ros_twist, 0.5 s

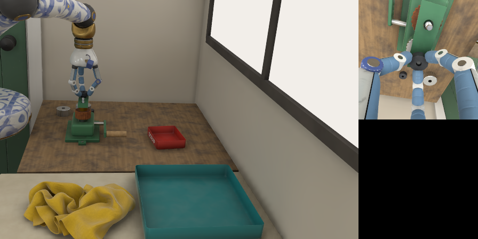R 401 58 140, 1 0 -100, -96 27 -1, 22, tips 0 -19 146, 17 10 146, -17 9 146. Base. Camera 444 -1360 586, 19 92 -35, 98 -17 8

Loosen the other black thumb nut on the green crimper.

twist: {linear: {x: 0.000, y: 0.000, z: 0.009}, angular: {x: 0.02, y: 0.00, z: -1.75}}
gripper: {position: 0.031}
thumb: {thumb_x: 0.000, thumb_y: -0.018, thumb_z: 0.003}
index: {index_x: 0.017, index_y: 0.011, index_z: 0.004}
middle: {middle_x: -0.019, middle_y: 0.009, middle_z: 0.004}
cmd_vel: {linear: {x: 0.000, y: 0.000}, angular: {z: 0.000}}
